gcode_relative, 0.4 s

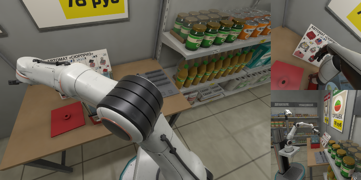R 378 659 199, 3 0 -100, 92 38 3, 70, tips 21 21 177, 33 112 178, 9 112 178, -14 57 94, -30 55 85. Base. Camera 16 174 722, 63 12 -77, 19 -98 0

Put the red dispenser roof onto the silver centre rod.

G91 G1 X-28.8 Y13.8 Z-40.8 A0.2 B0.6 C-0.5 S70.2
